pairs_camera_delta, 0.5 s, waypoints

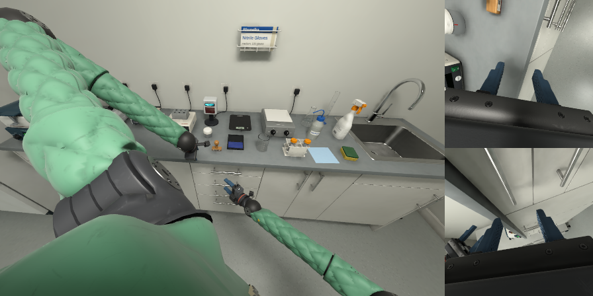R 23 221 894, -63 -43 64, -1 84 55, 60. L -150 34 835, 5 30 95, -8 95 -30, 50. Camera 803, 0 -74 -68

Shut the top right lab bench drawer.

done
